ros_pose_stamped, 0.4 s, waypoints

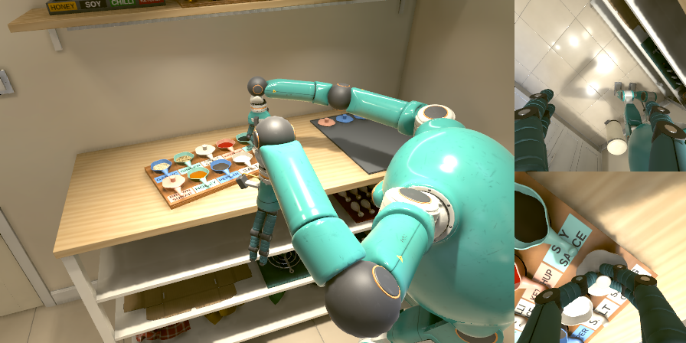R 656 -181 915, -4 3 -100, -98 -19 4, 8, tips 0 -13 143, 12 7 145, -12 18 145. L 323 359 1056, 1 0 -100, 0 -100 0, 126, tips 0 75 145, 12 -74 147, -12 -74 147. Base. Camera 74 840 1578, 42 -72 -56, -87 -49 -4
right_pose: {position: {x: 0.6562, y: -0.1814, z: 0.9154}, orientation: {x: 0.772, y: -0.635, z: -0.025, w: 0.004}}
right_gripper: {position: 0.0081}
right_thumb: {thumb_x: 0.0000, thumb_y: -0.0128, thumb_z: 0.1431}
right_index: {index_x: 0.0115, index_y: 0.0069, index_z: 0.1448}
right_middle: {middle_x: -0.0115, middle_y: 0.0178, middle_z: 0.1454}
left_pose: {position: {x: 0.3232, y: 0.3589, z: 1.0555}, orientation: {x: -1.000, y: -0.001, z: -0.003, w: 0.002}}
left_gripper: {position: 0.1261}
left_thumb: {thumb_x: 0.0000, thumb_y: 0.0751, thumb_z: 0.1454}
left_index: {index_x: 0.0115, index_y: -0.0741, index_z: 0.1465}
left_middle: {middle_x: -0.0115, middle_y: -0.0741, middle_z: 0.1465}
base: {forward: 0.0000, left: 0.0000, turn_left: 0.000}

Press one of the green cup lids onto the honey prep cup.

right_pose: {position: {x: 0.6563, y: -0.1815, z: 0.9191}, orientation: {x: 0.772, y: -0.635, z: -0.026, w: 0.004}}
right_gripper: {position: 0.0271}
right_thumb: {thumb_x: 0.0000, thumb_y: -0.0214, thumb_z: 0.1451}
right_index: {index_x: 0.0115, index_y: 0.0206, index_z: 0.1466}
right_middle: {middle_x: -0.0115, middle_y: 0.0225, middle_z: 0.1468}
left_pose: {position: {x: 0.3232, y: 0.3589, z: 1.0556}, orientation: {x: -1.000, y: -0.001, z: -0.003, w: 0.002}}
base: {forward: 0.0001, left: 0.0001, turn_left: 0.000}
